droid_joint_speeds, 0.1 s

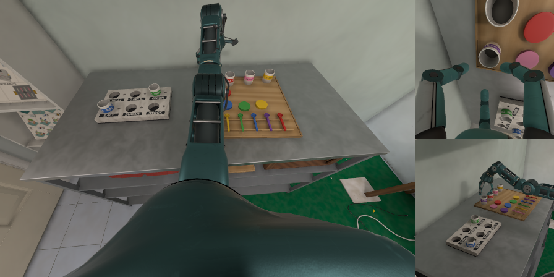R joints 14 83 35 -8 -69 -153, 764 -169 116, 25 10 -96, -78 61 -14, 67, tips 0 -42 152, 36 21 153, -36 21 153. Torso joints 431. Base. Camera 98 -15 496, 53 -11 -84, -21 -98 0

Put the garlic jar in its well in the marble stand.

[0.05, -0.14, 0.09, 0.00, 0.10, 0.07, 0.54, 0.000, 0.000, 0.000, 0.000, 0.000, 0.000, 0.000, 0.000, 0.000, 0.000, 0.000, 0.000, 0.00]
